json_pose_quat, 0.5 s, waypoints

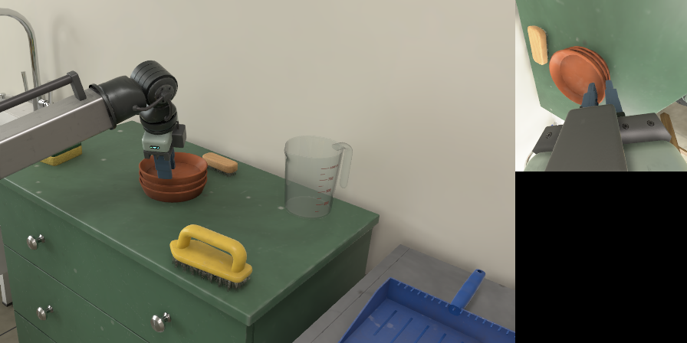R 818 515 87, 8 36 -93, -20 -91 -37, 18. Camera 847 -559 591, 13 89 -43, 99 -12 6
{"arm": {"position": [0.818, 0.515, 0.087], "rotation": [0.188, -0.976, 0.108, -0.021], "gripper": 0.018}}

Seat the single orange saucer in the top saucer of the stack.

{"arm": {"position": [0.854, 0.527, 0.093], "rotation": [0.033, -0.995, 0.091, -0.003], "gripper": 0.007}}
